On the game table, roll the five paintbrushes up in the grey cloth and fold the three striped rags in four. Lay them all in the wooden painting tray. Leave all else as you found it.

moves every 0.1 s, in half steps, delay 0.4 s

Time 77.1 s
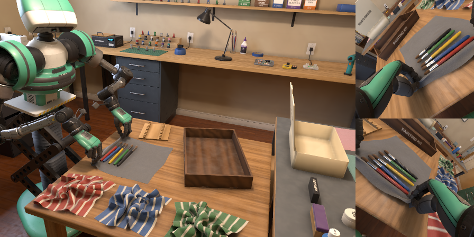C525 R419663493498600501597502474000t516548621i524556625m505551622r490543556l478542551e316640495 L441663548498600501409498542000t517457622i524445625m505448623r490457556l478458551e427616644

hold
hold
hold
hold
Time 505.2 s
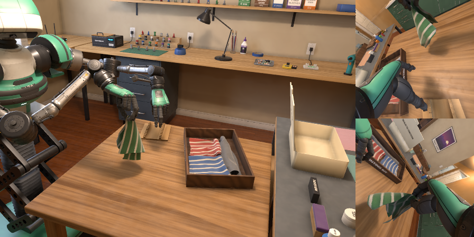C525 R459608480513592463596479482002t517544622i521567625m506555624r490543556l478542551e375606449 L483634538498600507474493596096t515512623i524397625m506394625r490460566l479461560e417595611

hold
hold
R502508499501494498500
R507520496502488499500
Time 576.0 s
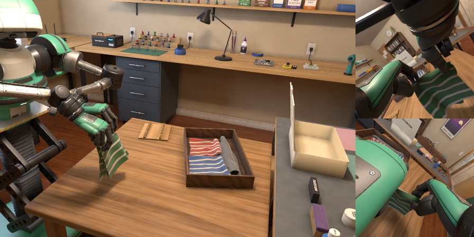C525 R442623452511599502598489483001t516540623i524556624m506556624r490543556l478542551e345554407 L445618474555583490418556514000t515458622i524444625m506444624r490457556l478459551e430593562

hold
hold
L500498500
hold
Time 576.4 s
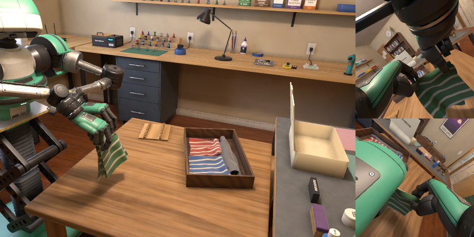C525 R441622451511599502598489482001t516540623i524556624m506556624r490543556l478542551e345554407 L445618474555583490418556515000t515458622i524444625m506444624r490457556l478459551e430593562

hold
hold
hold
hold
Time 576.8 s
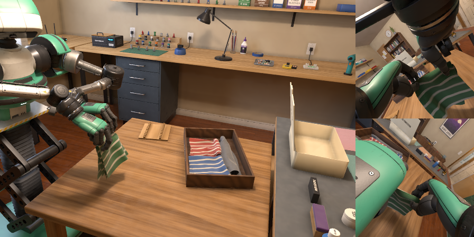C525 R441622451511599502598489482001t516540623i524556624m506556624r490543556l478542551e345554407 L445618474555583490418556514000t515458622i524444625m506444624r490457556l478459551e430593562

hold
B501502501
B504510504
B508522509
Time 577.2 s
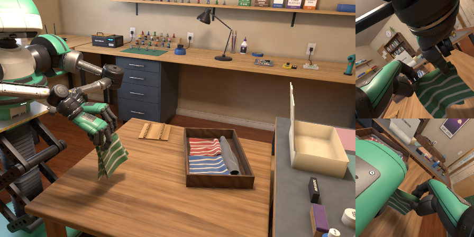C525 R441622451511599502598489482001t516540623i524556624m506556624r490543556l478542551e345554407 L445618474555583490418556514000t515458622i524444625m506444624r490457556l478459551e430593562

L505502506500500500500 B513535515
B517545520
B520553523
B522559525
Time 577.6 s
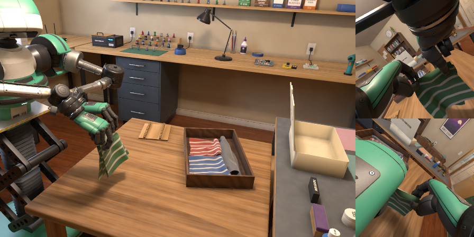C525 R443622453511599502598489483001t516540623i524556624m506556624r490543556l478542551e347554408 L446618476555583491418556514000t515458622i524444625m506444624r490457556l478459551e431593563

B522562527
B522561527
L499498502 B521558526
B520552523
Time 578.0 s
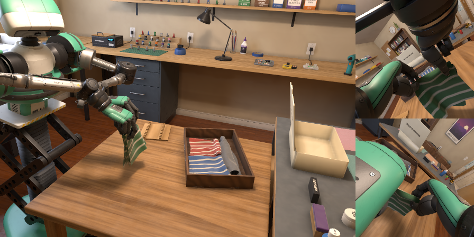C525 R463622476511599502599489489001t516540623i524556624m506556624r490543556l478542551e366554423 L465618499556583494418556509000t515458622i524444625m506444624r490457556l478459551e442593582

B517544519
B513534515
B508523510
B504510505
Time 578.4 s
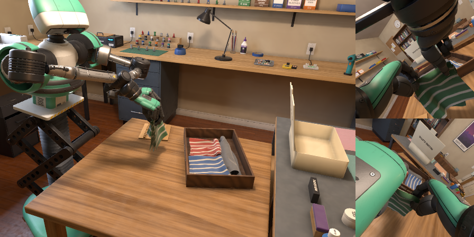C525 R483622503511599503599490495001t516540623i524556624m506556624r490543556l478542551e393554446 L483618526556583497417556503000t515458622i524444625m506444624r490457556l478459551e456593611

hold
hold
hold
hold
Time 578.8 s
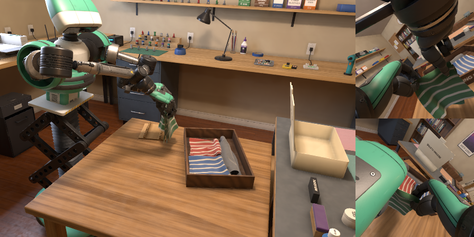C525 R496622523510599503599490500001t516540623i524556624m506556624r490543556l478542551e408554461 L495618546556583500417556499000t515458622i524444625m506444624r490457556l478459551e463593628

hold
hold
hold
R499498498
